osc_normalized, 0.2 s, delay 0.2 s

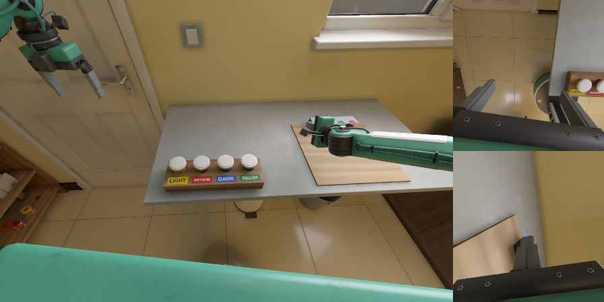R 718 -286 97, 89 12 -45, 44 7 89, 0. L 544 464 311, 0 0 -100, 0 -100 0, 110. Base. Camera 132 7 582, 65 6 -76, 9 -100 0

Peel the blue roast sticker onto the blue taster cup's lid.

[-0.145, 0.246, 0.042, -0.012, 0.122, 0.000, 1.00, 0.000, 0.000, 0.000, 0.000, 0.000, 0.000, -1.00, 0.000, 0.000, 0.000]
